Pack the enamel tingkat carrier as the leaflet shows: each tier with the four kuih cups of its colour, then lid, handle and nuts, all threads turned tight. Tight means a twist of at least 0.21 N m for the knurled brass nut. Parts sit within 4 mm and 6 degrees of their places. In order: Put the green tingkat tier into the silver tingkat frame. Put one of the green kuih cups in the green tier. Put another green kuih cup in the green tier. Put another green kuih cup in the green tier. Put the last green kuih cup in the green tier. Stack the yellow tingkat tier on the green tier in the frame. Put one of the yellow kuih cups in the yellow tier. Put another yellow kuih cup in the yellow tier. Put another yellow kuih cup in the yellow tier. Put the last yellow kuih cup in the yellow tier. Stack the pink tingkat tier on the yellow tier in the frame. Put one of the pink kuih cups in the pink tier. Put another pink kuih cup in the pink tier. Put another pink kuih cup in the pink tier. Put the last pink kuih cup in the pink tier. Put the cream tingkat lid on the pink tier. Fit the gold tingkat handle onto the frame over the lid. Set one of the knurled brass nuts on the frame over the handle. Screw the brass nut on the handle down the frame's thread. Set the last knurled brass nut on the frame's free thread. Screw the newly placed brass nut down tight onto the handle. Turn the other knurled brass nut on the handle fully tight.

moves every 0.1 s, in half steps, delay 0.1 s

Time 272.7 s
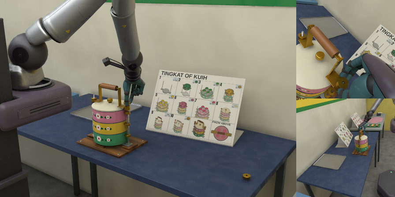C517 R478611602483598506529500596021t513526625i524562626m506563625r490540562l479539556e478493517

R494500494499646498500t504515497r500500497e512510551
R492500495499646498500t505515497r500500497l500500498e518520587
R492500495497646499500r500501497l500500498e518528618
R491500496499636498500t506515496e515532624
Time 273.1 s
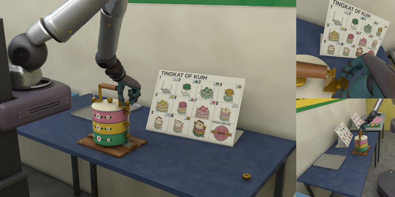C517 R478611602492598517589500545020t513527625i525562626m506563625r490540559l479540553e478494523

R492498498497620499500e509534614
R491498501498588497500i498493498m500496498r499501499l500501499
R494498501497552499500
hold
